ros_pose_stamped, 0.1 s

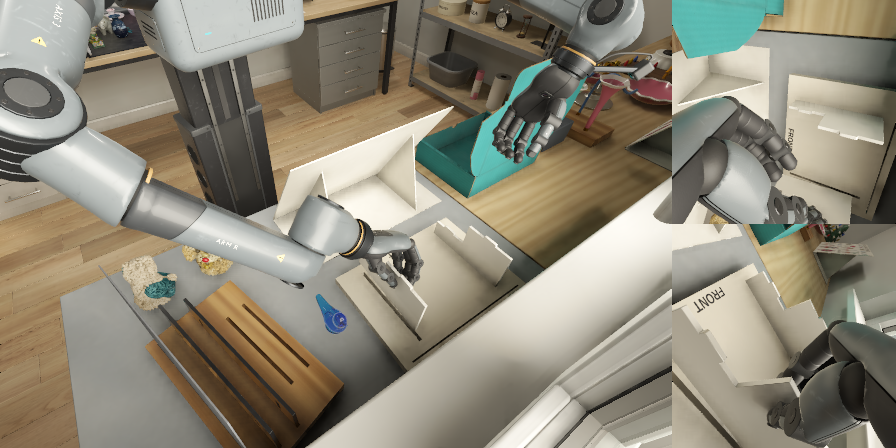R 551 -12 118, 42 4 -91, 7 99 8, 0, tips 17 40 123, 24 56 125, 6 55 124, -13 55 121. L 590 250 299, 28 -77 -57, 63 -29 72, 24, tips 17 -26 123, 25 -67 125, 6 -67 125, -14 -67 121. Base. Camera 755 -336 665, -51 45 -73, 66 75 0
right_pose: {position: {x: 0.5514, y: -0.0115, z: 0.1175}, orientation: {x: 0.043, y: 0.976, z: 0.030, w: 0.212}}
right_gripper: {position: 0.0000}
right_thumb: {thumb_x: 0.0166, thumb_y: 0.0398, thumb_z: 0.1235}
right_index: {index_x: 0.0243, index_y: 0.0558, index_z: 0.1251}
right_middle: {middle_x: 0.0056, middle_y: 0.0555, middle_z: 0.1243}
right_ring: {ring_x: -0.0133, ring_y: 0.0547, ring_z: 0.1206}
left_pose: {position: {x: 0.5904, y: 0.2497, z: 0.2991}, orientation: {x: 0.803, y: 0.371, z: -0.039, w: 0.464}}
left_gripper: {position: 0.0244}
left_thumb: {thumb_x: 0.0169, thumb_y: -0.0261, thumb_z: 0.1235}
left_index: {index_x: 0.0253, index_y: -0.0671, index_z: 0.1247}
left_middle: {middle_x: 0.0056, middle_y: -0.0668, middle_z: 0.1245}
left_ring: {ring_x: -0.0144, ring_y: -0.0672, ring_z: 0.1208}
base: {forward: 0.0000, left: 0.0000, turn_left: 0.000}

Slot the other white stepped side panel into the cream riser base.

right_pose: {position: {x: 0.5551, y: -0.0136, z: 0.1113}, orientation: {x: 0.039, y: 0.976, z: 0.031, w: 0.212}}
right_thumb: {thumb_x: 0.0237, thumb_y: 0.0798, thumb_z: 0.1004}
right_index: {index_x: 0.0223, index_y: 0.0297, index_z: 0.1119}
right_middle: {middle_x: 0.0056, middle_y: 0.0447, middle_z: 0.1183}
right_ring: {ring_x: -0.0124, ring_y: 0.0491, ring_z: 0.1181}
left_pose: {position: {x: 0.5904, y: 0.2490, z: 0.2993}, orientation: {x: 0.803, y: 0.371, z: -0.038, w: 0.464}}
left_gripper: {position: 0.0246}
left_thumb: {thumb_x: 0.0169, thumb_y: -0.0258, thumb_z: 0.1235}
left_index: {index_x: 0.0253, index_y: -0.0674, index_z: 0.1247}
left_middle: {middle_x: 0.0056, middle_y: -0.0665, middle_z: 0.1243}
left_ring: {ring_x: -0.0144, ring_y: -0.0664, ring_z: 0.1207}
